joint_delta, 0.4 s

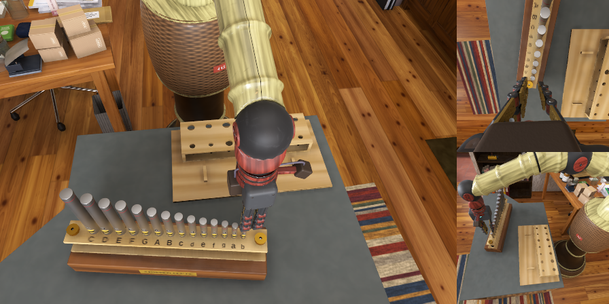R joints 20 55 14 44 0 67 91, 795 -280 235, 1 0 -100, -93 37 0, 24. Torso joints 310. Camera 1012 -478 860, -49 32 -81, 52 85 2

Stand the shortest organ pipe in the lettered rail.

R502379521591503513497542
